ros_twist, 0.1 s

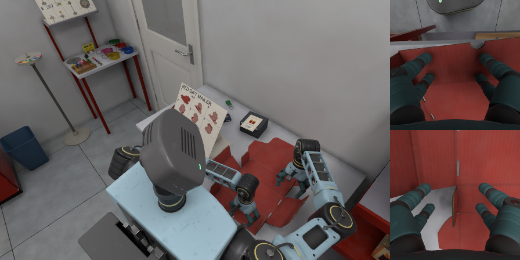R 528 -156 71, -21 1 -98, 8 100 0, 70, tips 18 -43 131, 19 43 131, -19 43 131, -19 -43 131. L 330 -55 17, 0 0 -100, 19 98 0, 70, tips 18 44 131, 19 -42 131, -19 -43 131, -19 43 131. Base. Camera -106 -262 991, 50 51 -70, 64 -76 -8

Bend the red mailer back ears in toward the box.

right_twist: {linear: {x: 0.000, y: 0.000, z: 0.000}, angular: {x: 0.00, y: 0.00, z: 0.00}}
right_gripper: {position: 0.050}
right_thumb: {thumb_x: 0.001, thumb_y: 0.153, thumb_z: 0.000}
right_index: {index_x: 0.000, index_y: -0.146, index_z: 0.001}
right_middle: {middle_x: 0.000, middle_y: -0.142, middle_z: 0.010}
right_ring: {ring_x: 0.000, ring_y: 0.144, ring_z: 0.001}
left_twist: {linear: {x: 0.000, y: 0.000, z: 0.000}, angular: {x: 0.00, y: 0.00, z: 0.00}}
left_gripper: {position: 0.069}
left_thumb: {thumb_x: 0.000, thumb_y: 0.000, thumb_z: 0.000}
left_index: {index_x: 0.000, index_y: 0.000, index_z: 0.000}
left_middle: {middle_x: 0.000, middle_y: 0.000, middle_z: 0.000}
left_ring: {ring_x: 0.000, ring_y: 0.000, ring_z: 0.000}
cmd_vel: {linear: {x: 0.000, y: 0.000}, angular: {z: 0.00}}
